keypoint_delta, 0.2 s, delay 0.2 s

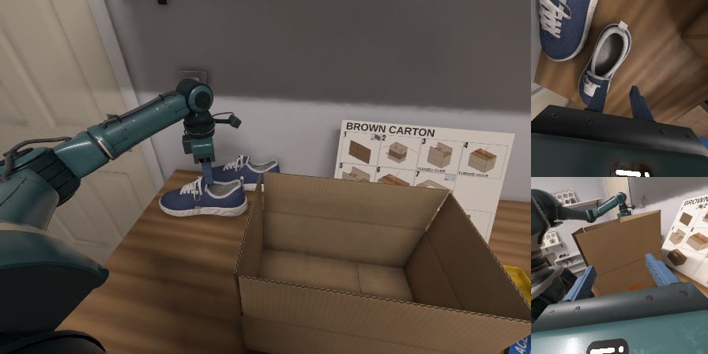R 414 353 155, -89 0 46, 46 -1 89, 87. L -150 388 510, 0 100 0, 23 1 -97, 38. Base. Head 27 38. Camera 553, 0 62 79, 100 0 0

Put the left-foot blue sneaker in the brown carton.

R500500500500500500500500500 L500500500 B515536452
